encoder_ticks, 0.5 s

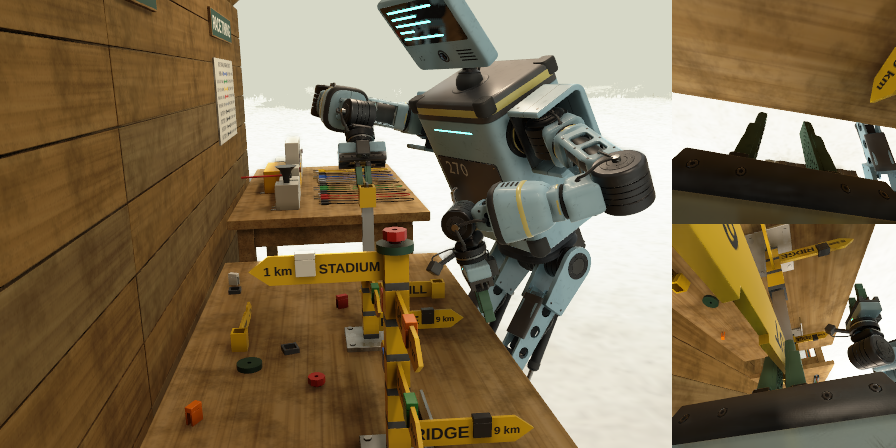R joints 130 13 -96 100 91 -52 20, 482 114 349, 20 53 -82, -93 36 0, 5. L joints 87 72 -86 123 77 -89 27, 325 365 113, -24 11 -96, -43 -90 0, 44. Torso joints 410. Base. Camera 1103 1367 610, -39 -89 -23, -91 41 -4
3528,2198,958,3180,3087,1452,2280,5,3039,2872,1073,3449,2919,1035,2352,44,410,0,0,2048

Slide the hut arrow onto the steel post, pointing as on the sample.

3428,2185,873,3181,2942,1537,2336,0,3035,2869,1070,3444,2917,1038,2350,44,412,0,0,2048
